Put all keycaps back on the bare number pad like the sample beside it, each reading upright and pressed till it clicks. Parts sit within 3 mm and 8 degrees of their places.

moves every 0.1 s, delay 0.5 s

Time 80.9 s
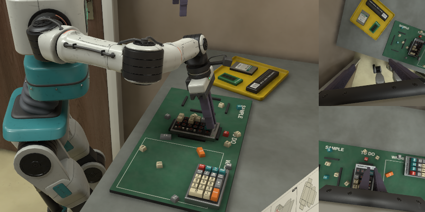C533 R542684506525597492469500405014e492601446 L520627612500600500515500401128e465580659

R500509500
R500507500
R500507500
R500508500
R499510500
R499513500
hold
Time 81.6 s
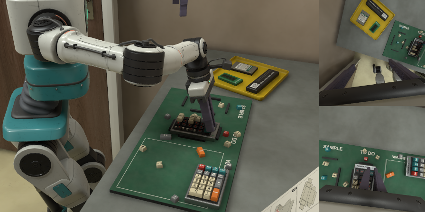C533 R542688505525597492469500405014e492603446 L520627612500600500515500401128e465580659

hold
R500507500
R500502500500500501510
R499501500
hold
R500500500
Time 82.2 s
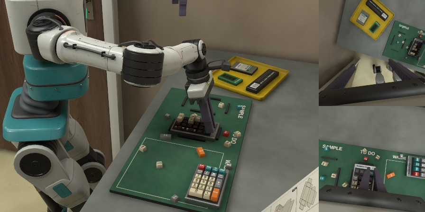C533 R542688505526596492469500405014e492603446 L519627612500600500515500401128e465580659

hold
hold
R500496500
R502492500
R510491502501502500500
